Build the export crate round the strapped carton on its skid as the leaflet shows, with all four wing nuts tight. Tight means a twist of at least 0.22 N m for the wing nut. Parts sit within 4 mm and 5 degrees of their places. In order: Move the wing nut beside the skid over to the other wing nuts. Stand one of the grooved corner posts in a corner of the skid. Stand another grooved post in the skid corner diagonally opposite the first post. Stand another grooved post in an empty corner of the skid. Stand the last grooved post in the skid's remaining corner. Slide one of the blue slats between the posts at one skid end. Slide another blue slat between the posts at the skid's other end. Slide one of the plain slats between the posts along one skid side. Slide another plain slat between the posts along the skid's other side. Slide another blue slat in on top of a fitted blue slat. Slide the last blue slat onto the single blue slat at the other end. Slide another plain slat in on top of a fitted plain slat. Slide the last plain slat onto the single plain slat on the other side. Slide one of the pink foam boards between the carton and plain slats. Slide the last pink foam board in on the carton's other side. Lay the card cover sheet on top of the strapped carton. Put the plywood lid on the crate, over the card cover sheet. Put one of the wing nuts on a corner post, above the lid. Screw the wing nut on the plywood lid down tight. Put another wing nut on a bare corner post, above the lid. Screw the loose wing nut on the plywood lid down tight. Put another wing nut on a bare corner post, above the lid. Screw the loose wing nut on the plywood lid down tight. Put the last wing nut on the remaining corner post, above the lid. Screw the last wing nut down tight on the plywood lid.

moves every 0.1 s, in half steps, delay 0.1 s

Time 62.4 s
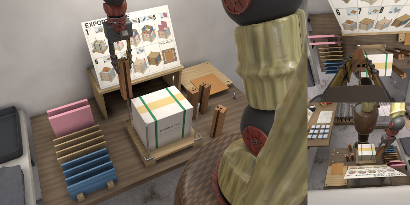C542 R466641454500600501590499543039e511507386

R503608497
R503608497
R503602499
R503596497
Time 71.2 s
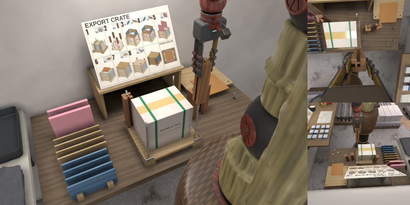C542 R541626432500600500590500543039e550482359

hold
hold
hold
hold
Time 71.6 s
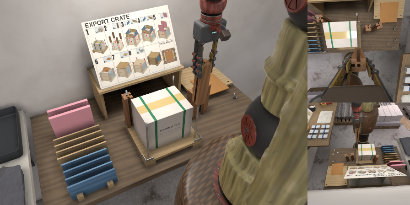C542 R541627432500600500590500543039e550482360

hold
R499496496
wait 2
R499496496501500498500
R500500494
R500504494
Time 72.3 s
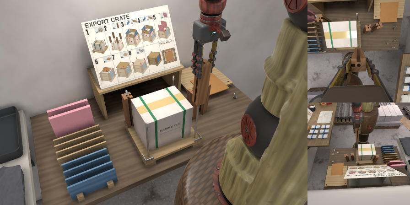C542 R540627432501600500590499543039e549482360

R501508496
R501508498
R501508498
R501506498
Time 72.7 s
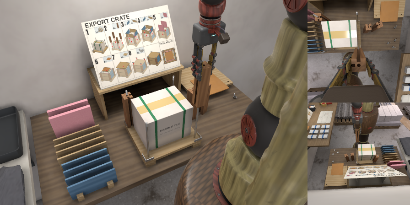C542 R541629432501600500590499543039e549483361

hold
R499496496
hold
hold
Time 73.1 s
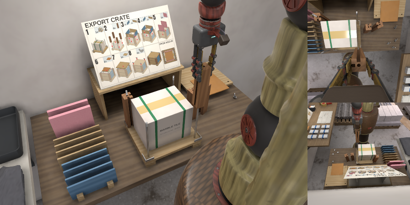C542 R541630432501600500590499543039e549483362

R501508498
R501522498
R499548496
R499568497
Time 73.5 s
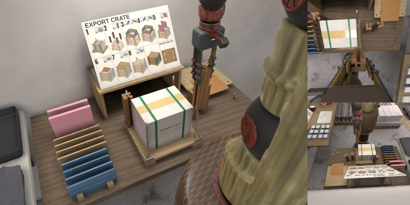C542 R541635432501600500590499543039e549485365

R499592496
R501604496
R501610496500500500500e489564587
R499608496e488570585
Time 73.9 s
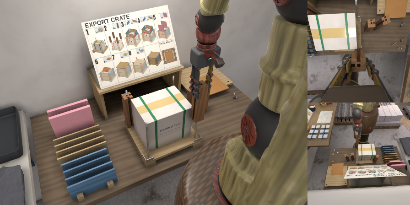C542 R540656432501600500590499543039e547496380

R499604496e487570580
R500598494
R499578496
R499558496
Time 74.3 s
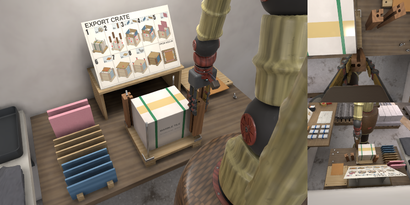C542 R540674432501600500590499543039e546506391

R499534496
R499516496500500500513
hold
R499498496
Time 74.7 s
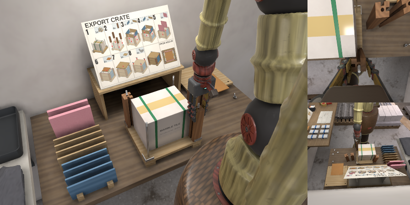C542 R540681432501600500590500543039e545513397

hold
hold
hold
hold
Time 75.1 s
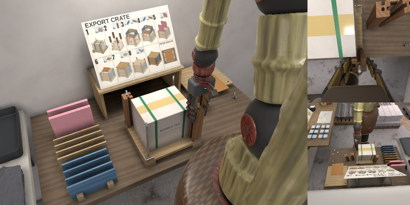C542 R540681431501600499590500543052e545513397

hold
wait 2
R499488497
R499474497
R501452498
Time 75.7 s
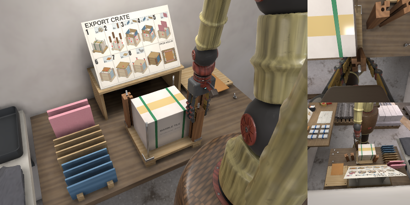C542 R540680432501600499590500543052e545512396

R501432498
R502410501
R502400505500504500500
R505404521500514500500
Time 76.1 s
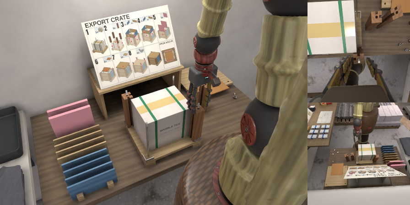C542 R541664432501600500591499542052e547500386

R512420538500526500500
R519452562500540500500
R526482583500554500500
R532514602498566499500
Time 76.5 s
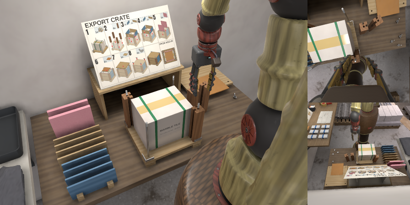C542 R543653441500600501597499523052e548496382

R538534617500574500500
R540550622502578501500
R540554618502578501500
R535554605502572501500
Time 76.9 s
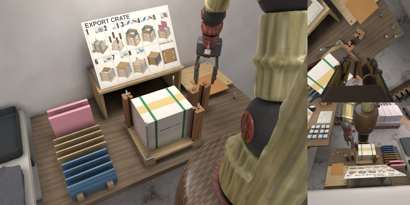C542 R550661465500600499596500472052e552507397

R531552589504562499500
R523546567504546499500
R517540548504534499500
R509528529504520499500
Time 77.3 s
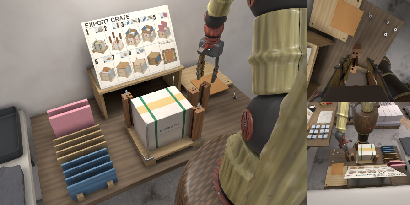C542 R556672483500600499576500435052e556525412

R504520512503510499500
hold
hold
R499496497
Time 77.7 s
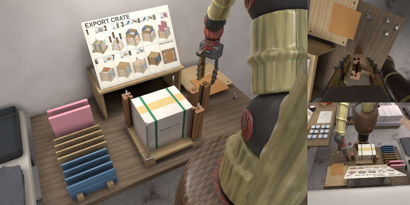C542 R557675485500600499573500432052e556528414

hold
hold
R499504497502500501500
R499514497
R499530496
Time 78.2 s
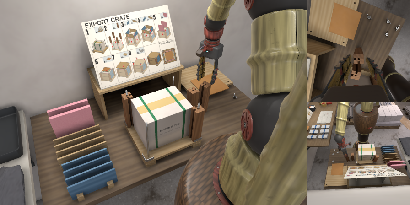C542 R557676486500600500573500432052e556529415

R501542498
R501552498
R501552498502500501460
R499538497503500499460
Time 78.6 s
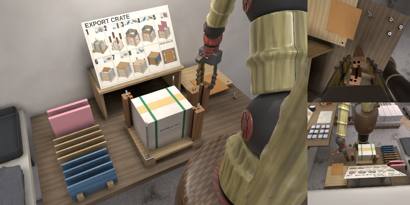C542 R557686486500600500573500432052e557537418

R499522496503500499460
R499506497
R499500496500500500460
R501496498500500500460
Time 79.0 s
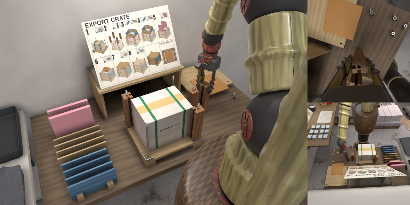C542 R557691486500600501573500432039e556539419

hold
hold
hold
hold
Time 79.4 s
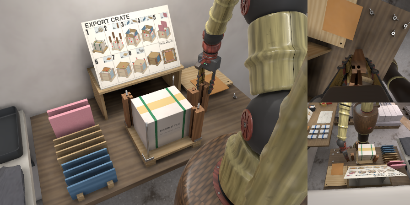C542 R557691486500600501573500432039e556539419

hold
R499486497
R499474497
R499452497
R499432496
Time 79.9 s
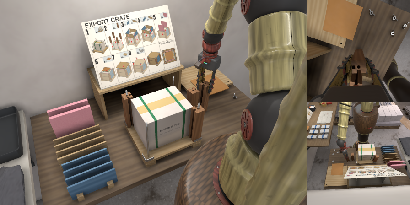C542 R557688486500600501573500432039e556536418

R501404498
R501386498
R501368498
R499360497499498502500
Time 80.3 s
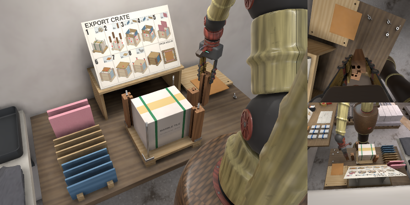C542 R557670486500600501573501432039e556522410

R492360497499492502500
R483368494498482499500
R465378492499468497500
R448390492498454499500
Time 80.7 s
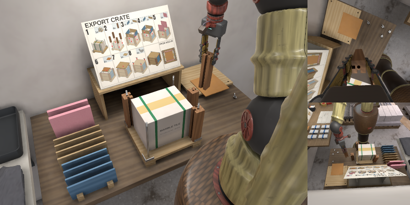C542 R555643485500600502579501438039e554507400

R430408488498436499500
R415422488500424500500
R402440483500416500500
R398454484500414500500
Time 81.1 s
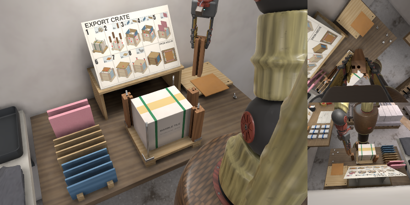C542 R540626483500600501598500479039e547500393

R406474484500420500500
R420492487500432500500
R440504490500450500500
R456510493500464500500
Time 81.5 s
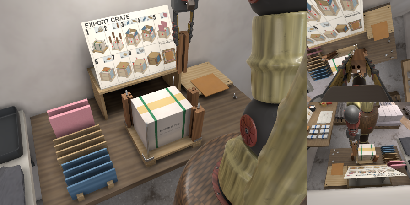C542 R522623481500600501595499531039e540499391

R475512493499478502500
R487512494
R498506495500498500500
hold
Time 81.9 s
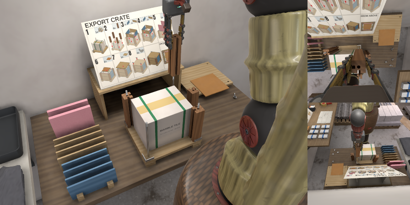C542 R517626480500600501590500543039e538501393

hold
hold
R499498496
R499502496
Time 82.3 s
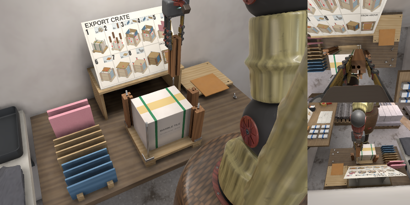C542 R517626480500600501590500543039e538501393

R500506494499500502500
R499506496
R501508496
R501508496
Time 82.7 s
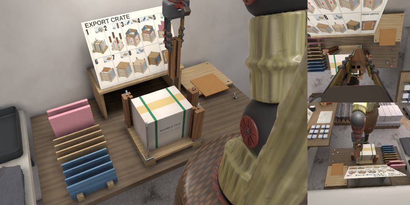C542 R517628480499600500590501543039e538501393

R499508496
R499504496
hold
hold
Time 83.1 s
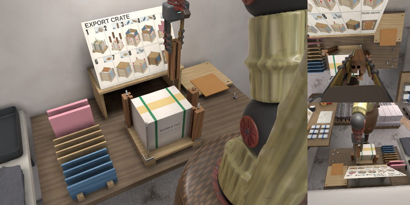C542 R517630480499600500590501543039e538502394

R501506496
R501520496
R499546496
R499568497
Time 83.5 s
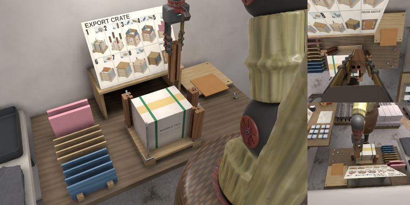C542 R517635480499600501590501543039e538504396

R499590497
R501602498
R499608496
R499606496
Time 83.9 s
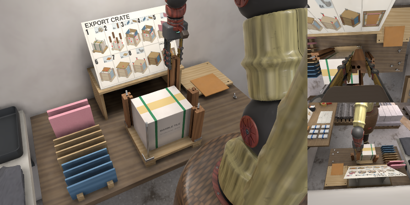C542 R517656480499600500590501543039e536515404

R499600496
R501594496
R501576496
R499558496
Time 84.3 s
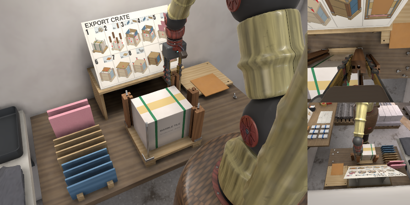C542 R517675480499600500590501543039e534527411

R499532497
R499516497502500501513
hold
hold
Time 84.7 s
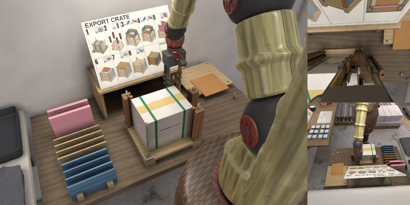C542 R517681480499600501590501543039e534531413

hold
hold
hold
hold
